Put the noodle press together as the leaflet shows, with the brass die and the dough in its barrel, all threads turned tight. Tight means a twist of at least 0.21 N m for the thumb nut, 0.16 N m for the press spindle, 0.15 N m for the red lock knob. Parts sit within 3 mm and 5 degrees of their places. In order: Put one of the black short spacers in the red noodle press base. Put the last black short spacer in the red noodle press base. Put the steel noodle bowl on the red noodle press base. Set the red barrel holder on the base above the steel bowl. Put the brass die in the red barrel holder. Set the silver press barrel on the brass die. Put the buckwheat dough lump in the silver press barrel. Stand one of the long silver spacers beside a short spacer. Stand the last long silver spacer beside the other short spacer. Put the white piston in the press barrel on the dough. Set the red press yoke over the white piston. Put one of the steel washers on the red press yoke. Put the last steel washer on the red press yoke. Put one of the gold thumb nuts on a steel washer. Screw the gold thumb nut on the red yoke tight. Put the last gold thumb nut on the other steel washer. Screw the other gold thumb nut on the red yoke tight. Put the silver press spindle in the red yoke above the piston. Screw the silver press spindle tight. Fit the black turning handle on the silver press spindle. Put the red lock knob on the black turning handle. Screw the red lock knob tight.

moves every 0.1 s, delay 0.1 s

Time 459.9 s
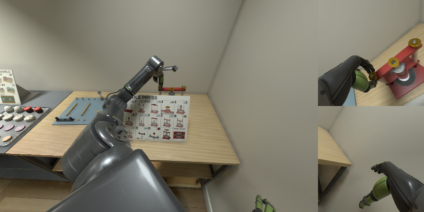C543 R588644253545582535564443551096t515488623i521606624m504606625r487607622l472604602e590605160 L503600412499600500488500401025t515472624i524434625m506431625r490460566l478461559e448585343 E551543

L497499498500545500500t501488496i499506498m500508498r500500497l501500497
L497498499500553500500t501484496i499508498m500509498
L498498500500553499500t500485496r500500497e498493502
L499498500500553499500t499486496i499508498r500500497l501500498
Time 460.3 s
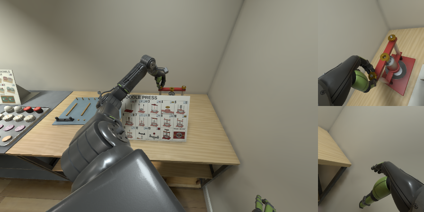C543 R588644253546582535564443551096t515488623i521606624m504606625r487607622l472604602e591605161 L503600412499600500429499430020t517469624i524435625m507434625r490460563l479461557e443582343 E551543

L500498500501552499500t499492498i499504499m500504499r500500499l500500499
L500498500501551499500t500499500i500500499m500500499r500500501l500500501
L500498500500541499500t500502500i500498500m500497500
L501498499500505499500t499502500i500497500m500497500
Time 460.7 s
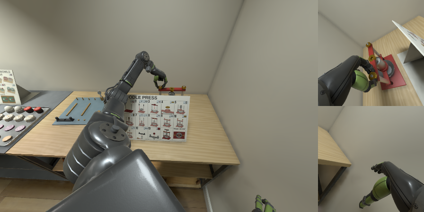C543 R588644253546582535564443551096t515488623i521606624m504606625r487607622l472604602e591606161 L503600412499600501400500493023t519471624i524434625m507433625r490460562l479461557e453576348 E551543

L500498498500470500500i500498500
L499498497500454500500e470518485
L500497497500449499500t499500499e484521486
L501498498500447500500
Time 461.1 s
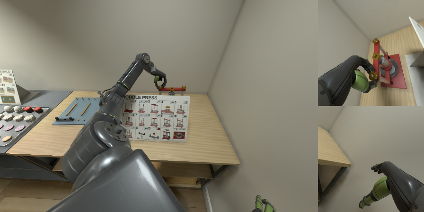C543 R588644253546582535564443551096t515488623i521606624m504606625r487607622l472604602e591605160 L503600412499600501421500439026t517472624i524431625m507431625r490460563l479461557e444583343 E551543

L502499498500446500500t498500500i500499500m500502500r500500503l500500503
L502500498500445500500t498499501m500504500
L502499499500446500500m500504500
L501498499500478500500t499501500m499500500
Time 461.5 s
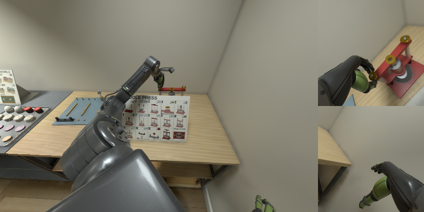C543 R588644253545582535564443551096t515488623i521606624m504606625r487607622l472604602e591605161 L503600412499600500491500400025t515472624i524430625m507433625r490460566l478461560e449587343 E551543

L500498498500522500500t501495499i499503500m499502499r500499499l500500499
L498499498499548500500t502487497i499506499m500505498r500500497l501500497e479494496
L498498498500555500500t501486496i499507498m500507497
L499498499500554500500t500488496m500507497r500500497l501499497
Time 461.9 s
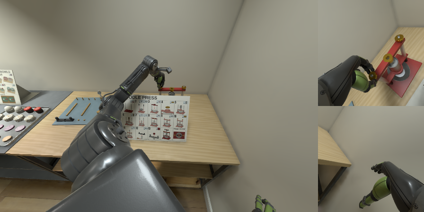C543 R588644253545582535564443551096t515488623i521606624m504606625r487607622l472604602e591606161 L503600412499600500441499419021t517469624i523433625m506433625r490460563l479461557e443584342 E551543

L501498499500553499500l500500498
L501497499500552499500t499495499i500503500m500503499l500500499
L501498499500550499500t500500501i500499500m500499500r500500502l500500501
L501498499501534499500t500502500i500497500m500497500r500500502
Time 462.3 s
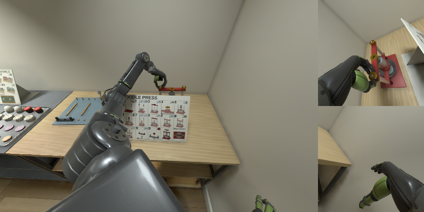C543 R588644253546582535564443551096t515488623i521606624m504606625r487607622l472604602e591605160 L503600412499600500401499484022t517471624i524433625m506433625r490460562l479460556e452578347 E551543

L501498498501497500500l500500501
L499499498500465501500i500500501
L498498498500451500500i500502500e469517484
L500498497500448499500t500498500i500502500
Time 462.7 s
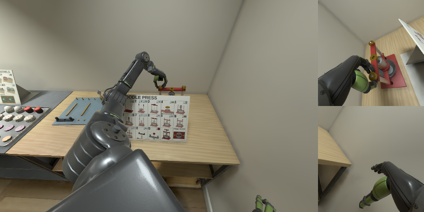C543 R588644253546582535564443551096t515488623i521606624m504606625r487607622l472604602e591605160 L503600412499600500412499452026t517472624i523432625m506431624r490460563l478460557e445581344 E551543

L501498498500448500500t500499500
L502499499500448500500t498499501i500498501m501502501r500500503l500501503
L502499499500447500500t498499501m501503501
L501499499500448500500m500504500
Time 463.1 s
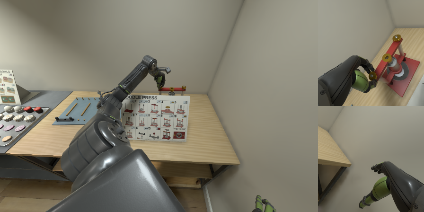C543 R588644253545582535564443551096t515488623i521606624m504606625r487607622l472604602e591605161 L503600412499600500473500404026t515472625i524431626m507432625r490460566l478461559e445584343 E551543

L500498499500482500500i500502500m500501500
L500498498500525500500t502491498i500505499m500503499r500499498l501499498
L498499498500548500500t502485495i499508498m500505498r500500497
L498498499500553500500t501483495i499507498m500507497r500500497l501499497e487494497
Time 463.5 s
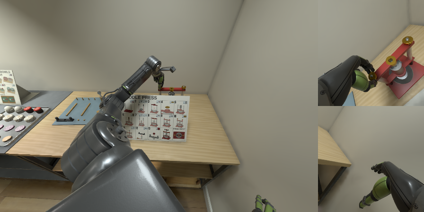C543 R588644253545582535564443551096t515488623i521606624m504606625r487607622l472604602e591605161 L503600412499600500449499414021t517470624i524433625m506433625r490460564l479460558e442583342 E551543

L499498500500553499500t499485495r500500497
L500498500500553499500i499507498m500508497r500500497l500500498
L501497500501545499500r500500497l500500498
L501497500501531499500t498485495r500500497l500500498
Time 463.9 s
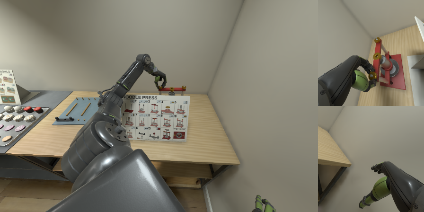C543 R588644253545582535564443551096t515488623i521606624m504606625r487607622l472604602e591605161 L503600412499600500408499462021t516470624i523434625m507434625r490460561l479460556e446580345 E551543

L501497499500521499500
L501497499500516499500m499506498r500499497l500499498
L501497499500511499500
hold
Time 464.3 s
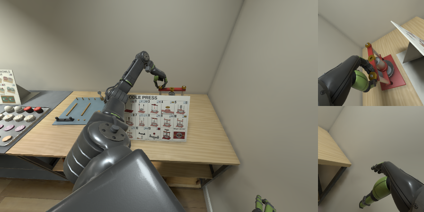C543 R588644253545582535564443551096t515488623i521606624m504606625r487607622l472604602e591605161 L503601412499600500401499485021t516470624i523434625m506434625r490459558l478459553e451577347 E551543

Lt497485495m500506498r499499499l500499498
hold
L500498499500500500500
Li500505499r500499499
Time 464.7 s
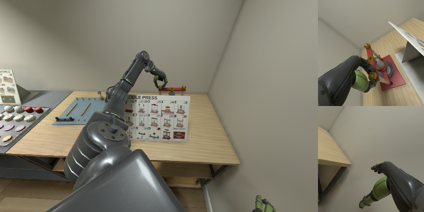C543 R588644253545582535564443551096t515488623i521606624m504606625r487607622l472604602e591605161 L503601412499600500401499486021t515470624i523434625m506434625r490458557l478458551e451577347 E551543

L500498499
hold
hold
L500499499500500500500
hold
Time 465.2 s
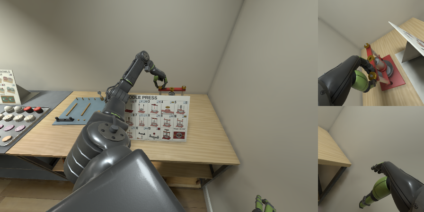C543 R588644253545582535564443551096t515488623i521606624m504606625r487607622l472604602e591605161 L502601412499600500401499486021t514470624i524434625m506433625r490458556l478458551e451577347 E551543

hold
hold
L500498500500480499500t499490497i499503499m500505498
L501497500500459499500t500498500i500501500m500501500
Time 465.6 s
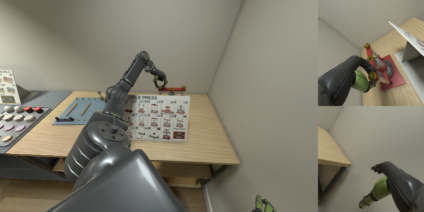C543 R588644253545582535564443551096t515488623i521606624m504606625r487607622l472604602e591606161 L502601412499600500402499482021t514470624i524435625m506433625r490458556l478458551e448579346 E551543

L501497499501451500500t500501500i500498500m500498500
L501497499501451500500t500503500i500496500m500497500e485506492
L502497499500451500500i500497500
L502498498500450500500t501498500m500504500r500502510l501503509
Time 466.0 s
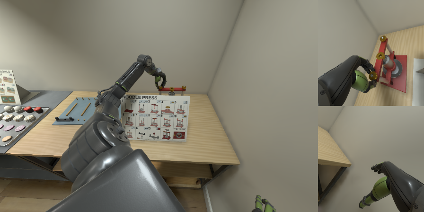C543 R588644253546582535564443551096t515488623i521606624m504606625r487607622l472604602e591605161 L503600412499600500445499416027t514473624i524431625m506430625r490458556l478458551e441582342 E551543

L502498498500450500500m500504500
L502498498500458500500t501500500i499499500m500504500
L501499499500495500500t502496499i499501500m500500499l500500501
L499500498500533500500t502490497i499505499m500504498r500500498l500499498
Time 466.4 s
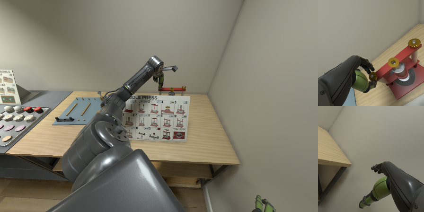C543 R588644253545582535564443551096t515488623i521606624m504606625r487607622l472604602e590605161 L503600412500600500495500400026t514473624i524430625m506433626r490460566l479461560e446584343 E551543

L497499498500550500500t502484496i499508499m500506498r500500497l501500497
L497498499500553500500t500485496m500506498r500500497l501500497
L498498500500553499500t498486496m500508497r500500497l501499497
L500498501501552499500t497488497i500505499l500500498
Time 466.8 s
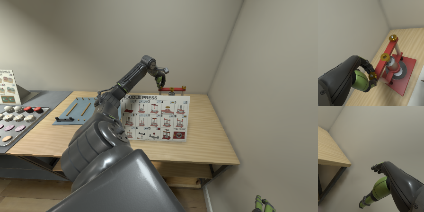C543 R588644253545582535564443551096t515488623i521606624m504606625r487607622l472604602e591606161 L503600412498600500431499428019t518468624i523434625m506433625r490460563l479461556e441580343 E551543

L500498501501550499500t499495498i500502499m500504499r500500499l500501500
L500498501500549499500t500500499i500499500m500499500r500500502l500500502
L501498500500531499500t500502500i500497500m500497500r500500502l500500502
L501498499501494499500i500497500m500497500
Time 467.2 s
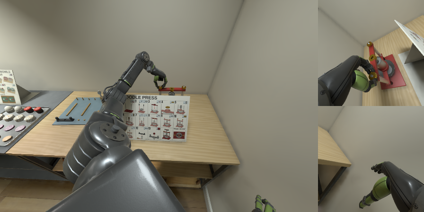C543 R588644253546582535564443551096t515488623i521606624m504606625r487607622l472604602e591606161 L503600412499600500400499490022t520471624i523434625m506433625r490460562l479461556e453575348 E551543

L500498498501464500500t498500500i500499500m500498500
L500498497500452500500e477522485
L501497497500449499500e493526487
L501498498500446499500
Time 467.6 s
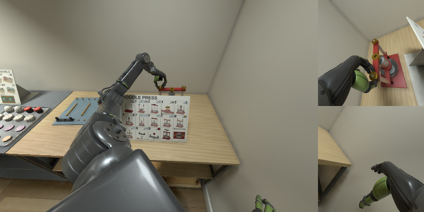C543 R588644253546582535564443551096t515488623i521606624m504606625r487607622l472604602e591605160 L503600412499600501419499442026t518472624i523432625m506431625r490460563l479461557e444583342 E551543

L502498499500445500500t497502501i500503501m500504501r500500503l500500502
L502500498499445500500
L501498499500453500500i500503500m500504500
L500498498500491501500t499494499i500502499m500502499
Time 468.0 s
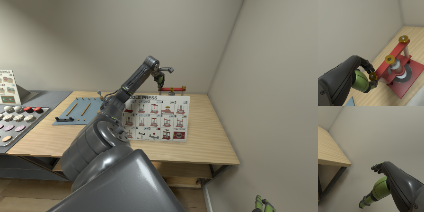C543 R588644253545582535564443551096t515488623i521606624m504606625r487607622l472604602e591605161 L503600412500600500486500401026t516474625i524434626m507433626r490460566l478461559e449587343 E551543

L499499498499532501500t500487496i499504498m500504497r500500497l501499498
L498499498499551500500t501482495i499507498m499506497
L499498498500554499500t501485496i499508498r500500497l501500497e490493500
L500498499501554499500t500486496i499509498m500507498r500500497l500500498
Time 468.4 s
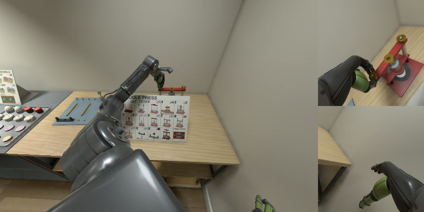C543 R588644253546582535564443551096t515488623i521606624m504606625r487607622l472604602e591606161 L503600412498600500445499417021t516470624i524434625m506434624r490460563l479460557e443584342 E551543

L500498500501552499500i499510497l500500498
L501497499500541499500t498486496r500500497l500500498
L501497499500527499500l500499498
L501497498500519499500t496487496i499507498m500505498r500499497l500499498
